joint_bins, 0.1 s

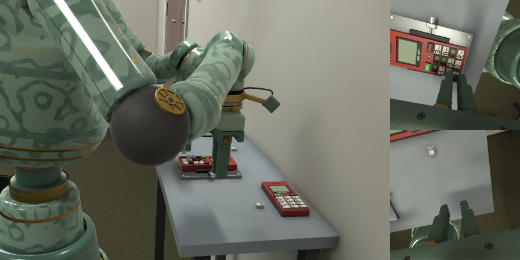R joints 40 46 -53 125 100 -128 108, 358 -208 879, 1 -1 -100, 1 -100 1, 20. L joints 41 15 -67 111 91 -137 39, 331 29 837, 0 0 -100, -100 -2 0, 9. Torso joints 348. Base. Camera 160 -924 1196, 19 93 -31, 98 -18 6

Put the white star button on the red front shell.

128 128 128 128 128 128 128 46 126 128 128 127 125 130 125 15 128 128 128 128
